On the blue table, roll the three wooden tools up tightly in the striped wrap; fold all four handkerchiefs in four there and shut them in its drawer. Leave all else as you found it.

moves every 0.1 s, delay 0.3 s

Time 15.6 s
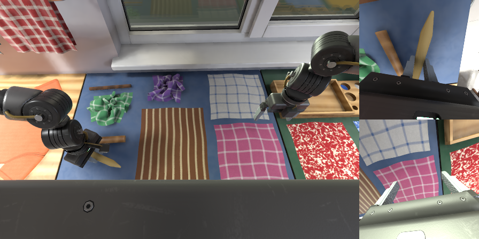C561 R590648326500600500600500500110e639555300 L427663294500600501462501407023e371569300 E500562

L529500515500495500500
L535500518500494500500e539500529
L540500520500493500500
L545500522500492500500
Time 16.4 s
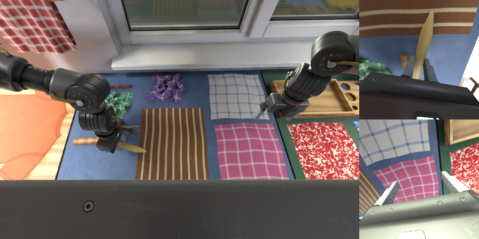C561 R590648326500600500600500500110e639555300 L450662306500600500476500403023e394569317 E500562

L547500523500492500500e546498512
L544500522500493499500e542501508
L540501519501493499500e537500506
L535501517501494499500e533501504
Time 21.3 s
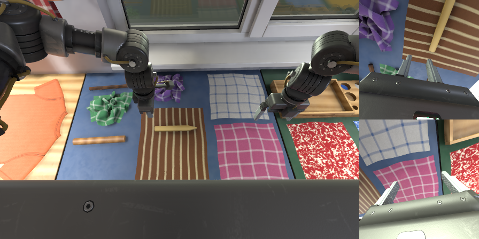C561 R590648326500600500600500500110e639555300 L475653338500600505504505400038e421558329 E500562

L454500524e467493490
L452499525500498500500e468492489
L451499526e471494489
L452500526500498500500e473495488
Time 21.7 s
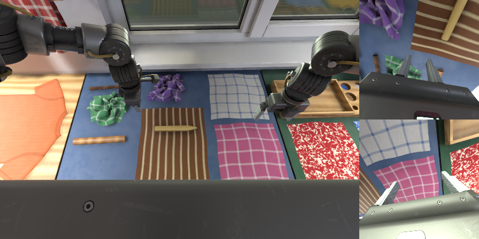C561 R590648326500600500600500500110e639555300 L460654345499600505506505400038e411557326 E500562

L454500526
L456500526501499500497
L462500525501499500500
L468500524
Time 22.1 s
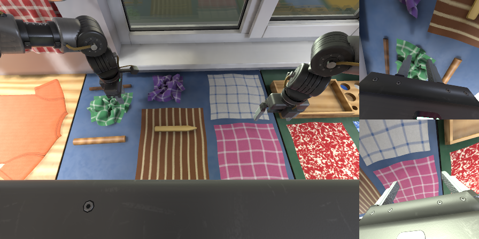C561 R590648326500600500600500500110e639555300 L441654356500600505508505400038e399556322 E500562

L473501524500499500500
L476502524
L478505524
L480507524
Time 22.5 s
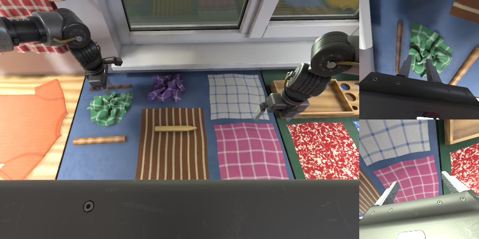C561 R590648326500600500600500500110e639555300 L427654366500600505509505401035e394555320 E500562

L482510524
L485511522
L489512516
L492512511
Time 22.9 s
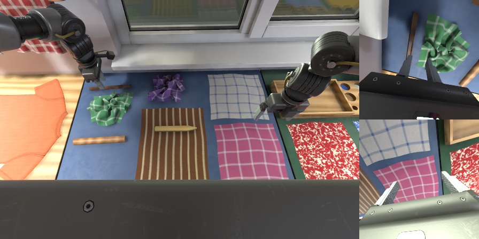C561 R590648326500600500600500500110e639555300 L418656375500600505509505401035e397557321 E500562

L496514506
L499514504
L500510501
hold
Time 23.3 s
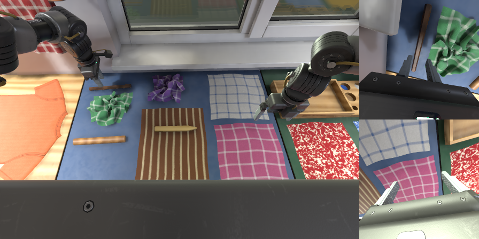C561 R590648326500600500600500500110e639555300 L414661381500600505509505401035e404562324 E500562

hold
hold
hold
L500508501
L500516501
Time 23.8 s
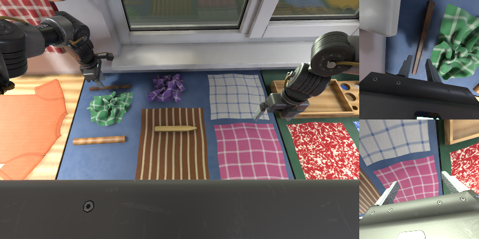C561 R590648326500600500600500500110e639555300 L414664382500600505509505401035e407565324 E500562

L500521500
L500520500
L500517500
L500513501
hold
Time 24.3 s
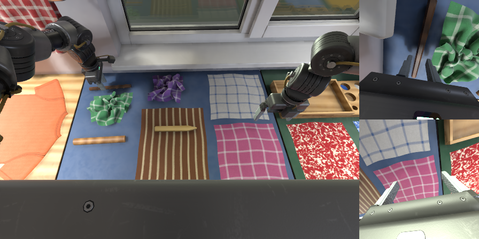C561 R590648326500600500600500500110e639555300 L414669382500600505509505401035e410569324 E500562

L500502500
hold
L499500500500499500495
L500500500
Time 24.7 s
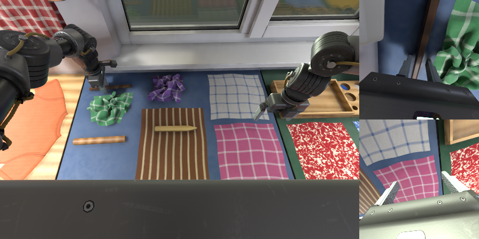C561 R590648326500600500600500500110e639555300 L414675382500600505509505401035e414574324 E500562

hold
L500500500500500500495
L500500500500500500495
L500500500500500500495
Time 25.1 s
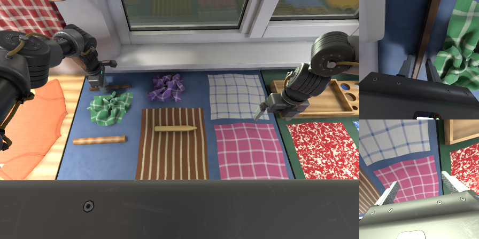C561 R590648326500600500600500500110e639555300 L414675382500600505510505401033e414574324 E500562

L500500499500500500495
L500500500500500500495
L500500500500500500495
L500500500500500500495
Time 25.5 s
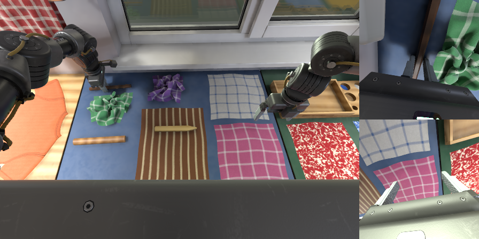C561 R590648326500600500600500500110e639555300 L414675382500600505510505401023e414574324 E500562

hold
L500500500500500500495
hold
hold
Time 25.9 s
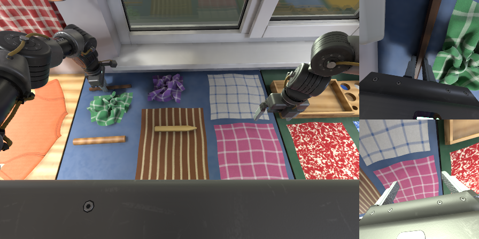C561 R590648326500600500600500500110e639555300 L414675382500600505510505401017e414574324 E500562

L500491499
L500481498
L500472498
L500471497e481473498
L500472497e484474499
L500477496
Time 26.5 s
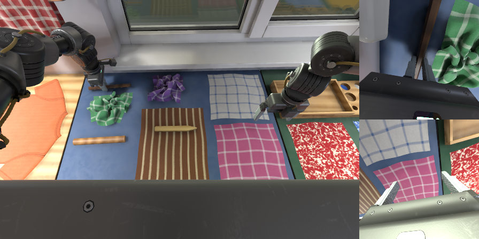C561 R590648326500600500600500500110e639555300 L414671382499600505510505401017e411571324 E500562

L504482494
L507486491500501500500
L514489486
L519490483
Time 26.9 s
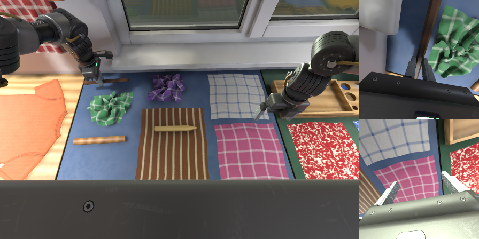C561 R590648326500600500600500500110e639555300 L414661381500600505510505401017e404562324 E500562

L525492479500501500500
L527493477
L529495477
L529496477499501500500
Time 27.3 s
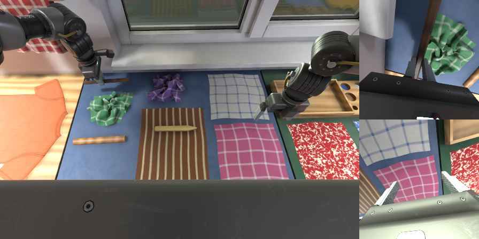C561 R590648326500600500600500500110e639555300 L419656376500600506509506401017e399557322 E500562

L530499477499502500500
L533500476
L536502474500501499500e508502504
L540502473500501499500e513500506
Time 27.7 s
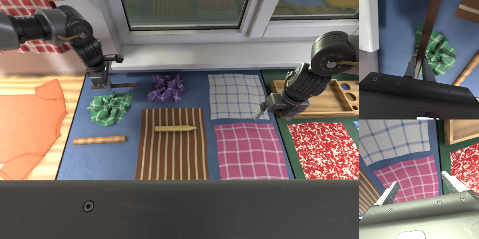C561 R590648326500600500600500500110e639555300 L430654367499600506508506400017e397555321 E500562

L543503472500502500500
L545503471
L547504470499502500500
L546505471
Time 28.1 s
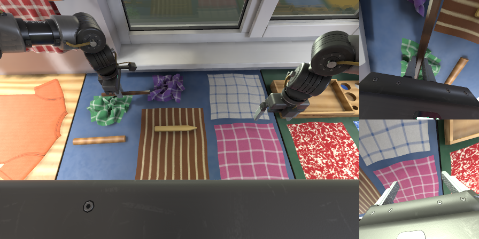C561 R590648326500600500600500500110e639555300 L444654357500600506506506400017e400556323 E500562

L544505472500501500500
L543506473500501500500
L539506475
L535506478500501500500
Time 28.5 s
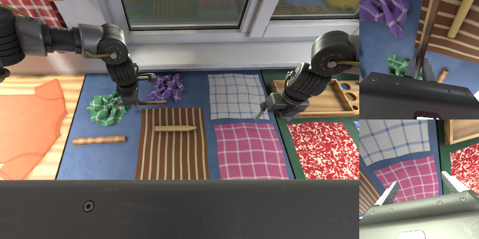C561 R590648326500600500600500500110e639555300 L462656346500600505504505400017e410559326 E500562

L530506481e527507503
L525507484500501500500e525507502
L520509487e520507501
L516512489e517510500
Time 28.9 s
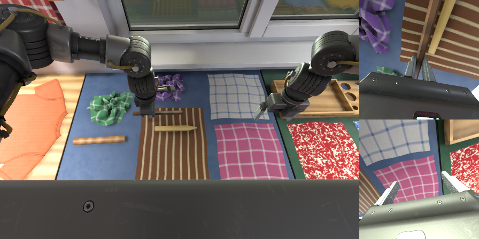C561 R590648326500600500600500500110e639555300 L477658336499600505503505400017e423563329 E500562

L513513492e514511499
L512515493e512512498
L509514494
L506514496
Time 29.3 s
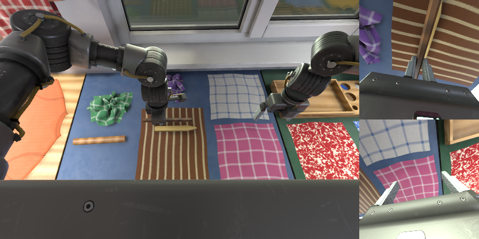C561 R590648326500600500600500500110e639555300 L486662330499600505502505400017e432566329 E500562

L503511498
L501509500
L500507499
L500506499
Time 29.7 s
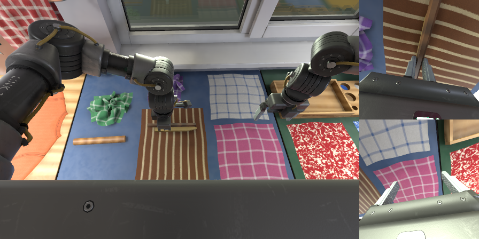C561 R590648326500600500600500500110e639555300 L490668328499600505502505400017e436571328 E500562

L500504500
L500504500
hold
hold
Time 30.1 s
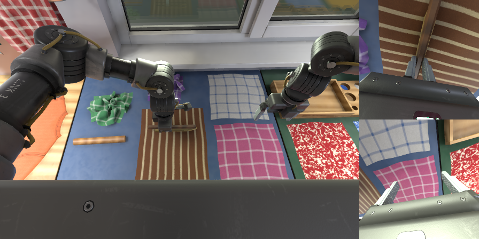C561 R590648326500600500600500500110e639555300 L490671328499600505502505400017e437574328 E500562

hold
L500499500500500500513
hold
hold
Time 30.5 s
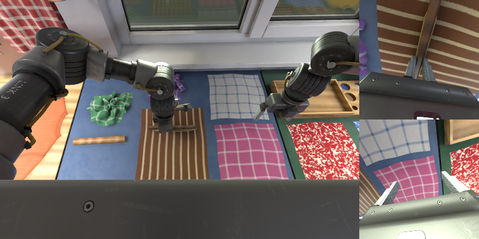C561 R590648326500600500600500500110e639555300 L490672328499600505502505400017e437574327 E500562

hold
hold
hold
hold
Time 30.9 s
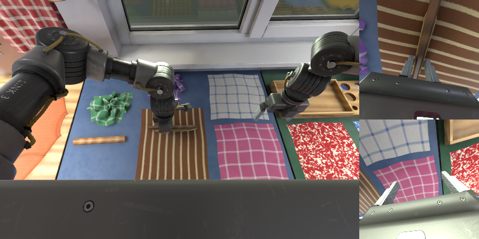C561 R590648326500600500600500500110e639555300 L490672328499600505502505400030e437574328 E500562

hold
L499495500
L499489500
L499484500
L499483500500500500503
L498484500
L497486500500500500505
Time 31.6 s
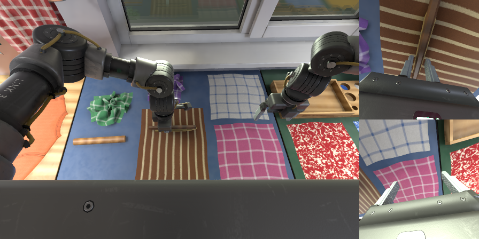C561 R590648326500600500600500500110e639555300 L490669328500600505502505400030e437573328 E500562

L493489499
L486491497499500500503
L475492495
L466492493499499500500e468492498
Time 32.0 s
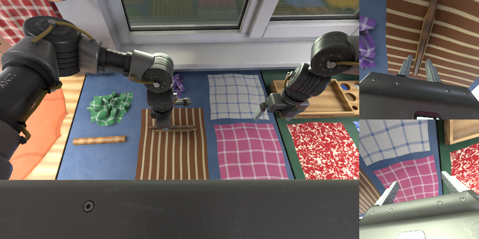C561 R590648326500600500600500500110e639555300 L489663328500600506502506400035e435569329 E500562

L457494492499499500500e459490496
L453494491499499500505
L450495490498499500500
L451496489498500500503
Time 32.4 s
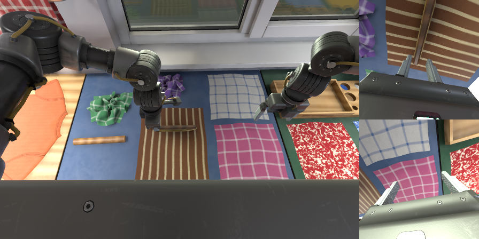C561 R590648326500600500600500500110e639555300 L479660326500600505503505400038e426566329 E500562

L453497490
L457498491499500500500
L460500492499499500500
L462501492e463496481
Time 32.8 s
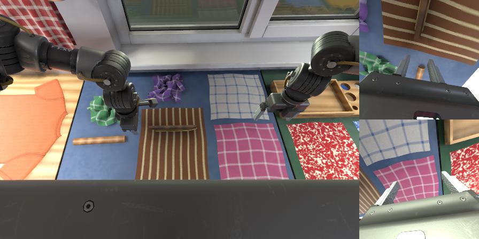C561 R590648326500600500600500500110e639555300 L460658322500600503503503400046e407563325 E500562

L462502492499499500500e466495480
L460502493
L461504492499499500500
L463505492
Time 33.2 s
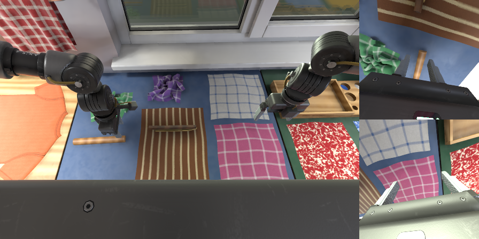C561 R590648326500600500600500500110e639555300 L444658319500600502504502400046e391562317 E500562

L467506493
L473506495499499500500
L480506496
L486506497
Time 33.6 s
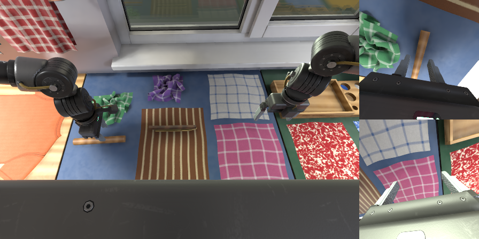C561 R590648326500600500600500500110e639555300 L429659316500600501505501400046e377561308 E500562

L493509499
L498512500
L500515500
L500516500
